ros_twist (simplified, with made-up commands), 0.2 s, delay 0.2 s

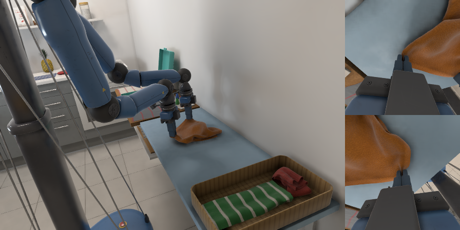R 414 -4 40, 3 -4 -100, -70 -72 0, 5. L 558 129 39, 4 -3 -100, -63 -78 0, 6. Base. Camera 145 -899 540, 27 88 -40, 93 -34 -11

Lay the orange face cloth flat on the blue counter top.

right_twist: {linear: {x: 0.113, y: -0.082, z: 0.185}, angular: {x: -0.15, y: -0.25, z: 0.50}}
right_gripper: {position: 0.006}
left_twist: {linear: {x: 0.029, y: -0.019, z: 0.187}, angular: {x: -0.18, y: -0.25, z: 0.46}}
left_gripper: {position: 0.006}
cmd_vel: {linear: {x: 0.000, y: 0.000}, angular: {z: 0.00}}
